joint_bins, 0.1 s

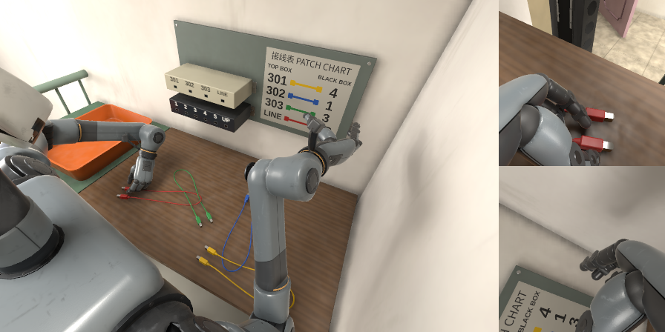R joints 24 12 -15 134 -16 -78 126, 588 -167 436, 84 54 2, 53 -81 -23, 96, tips 17 -13 122, 29 106 123, 6 107 125, -18 107 121. L joints 30 79 -54 80 -83 101 79, 338 438 25, -39 48 -79, 51 82 24, 14, tips 17 -25 123, 25 -68 125, 6 -44 75, -13 -40 67. Torso joints 601. Base. Camera 81 -277 733, 62 40 -68, 58 -81 5

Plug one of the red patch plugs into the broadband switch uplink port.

128 128 128 128 128 128 128 255 128 128 128 128 128 128 128 128 128 128 128 128 128 127 128 127 128 127 128 39 128 128 128 128 128 128 128 128 128 128 128 128 128 128 128 128
